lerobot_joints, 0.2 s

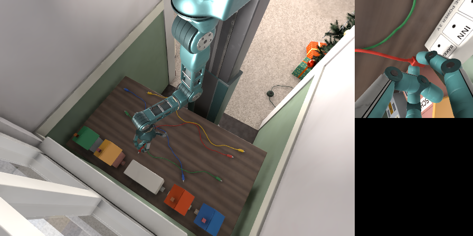R joints 9 -8 108 -3 -108 -20, 386 -30 71, 50 8 -86, 85 15 51, 21, tips 0 30 106, 12 7 155, -12 7 154. Torso joints 753. Base. Camera 463 308 1083, -29 -29 -91, -70 72 -1
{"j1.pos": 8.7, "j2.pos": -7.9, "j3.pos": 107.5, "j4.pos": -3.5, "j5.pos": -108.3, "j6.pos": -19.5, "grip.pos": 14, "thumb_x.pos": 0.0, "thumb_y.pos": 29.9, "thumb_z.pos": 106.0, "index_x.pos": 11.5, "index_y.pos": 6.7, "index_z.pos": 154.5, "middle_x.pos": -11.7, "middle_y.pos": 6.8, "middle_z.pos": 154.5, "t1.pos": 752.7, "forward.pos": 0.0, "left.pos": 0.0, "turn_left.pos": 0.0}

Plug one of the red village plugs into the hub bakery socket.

{"j1.pos": 7.7, "j2.pos": -6.0, "j3.pos": 105.9, "j4.pos": -3.1, "j5.pos": -108.5, "j6.pos": -20.5, "grip.pos": 4, "thumb_x.pos": 0.0, "thumb_y.pos": 29.8, "thumb_z.pos": 106.1, "index_x.pos": -2.0, "index_y.pos": -1.1, "index_z.pos": 146.8, "middle_x.pos": 1.8, "middle_y.pos": -1.0, "middle_z.pos": 146.8, "t1.pos": 752.7, "forward.pos": 0.1, "left.pos": 0.0, "turn_left.pos": 0.0}
